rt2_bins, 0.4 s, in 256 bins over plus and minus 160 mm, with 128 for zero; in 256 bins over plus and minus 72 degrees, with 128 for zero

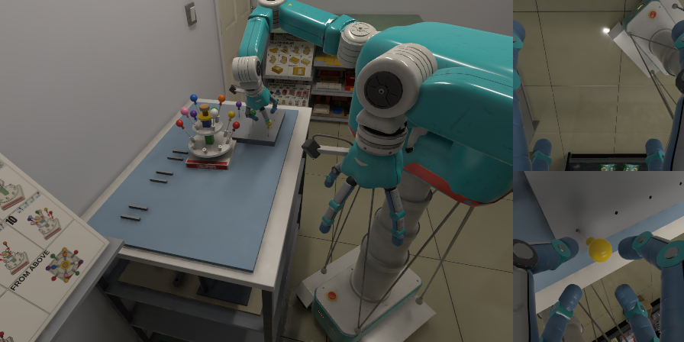R 267 -435 986, -39 -23 -89, -90 29 32, 45, tips 0 -29 123, 29 0 123, 0 29 123, -29 0 123. L 429 128 1124, 0 0 -100, 0 -100 0, 126, tips 0 73 123, 73 0 123, 0 -73 123, -73 0 123. Base. Camera 723 321 1473, -37 -67 -64, -86 51 -4

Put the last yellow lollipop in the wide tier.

0 115 125 98 128 129 130 163 128 128 128 128 128 128 128 128 128 128 128 128 128 128 128 128 128 128 0 128 128 128 128 128 128 128 128 128 128 128 128 128 128 128
